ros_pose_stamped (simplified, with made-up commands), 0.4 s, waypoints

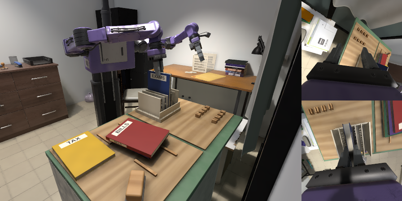R 555 67 233, 20 4 -98, 24 -97 1, 16. L 532 428 282, 60 -11 -79, 42 -79 44, 60. Base. Camera 1206 -449 433, -75 53 -40, 58 82 0
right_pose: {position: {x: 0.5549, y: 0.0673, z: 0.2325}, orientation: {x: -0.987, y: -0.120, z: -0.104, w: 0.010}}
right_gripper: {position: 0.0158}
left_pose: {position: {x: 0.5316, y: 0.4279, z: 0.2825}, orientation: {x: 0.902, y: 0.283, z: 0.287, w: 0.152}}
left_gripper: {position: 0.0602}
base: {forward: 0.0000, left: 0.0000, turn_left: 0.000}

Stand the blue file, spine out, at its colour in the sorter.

right_pose: {position: {x: 0.5551, y: 0.0675, z: 0.2323}, orientation: {x: -0.987, y: -0.120, z: -0.104, w: 0.009}}
right_gripper: {position: 0.0308}
left_pose: {position: {x: 0.5311, y: 0.4277, z: 0.2827}, orientation: {x: 0.902, y: 0.283, z: 0.288, w: 0.152}}
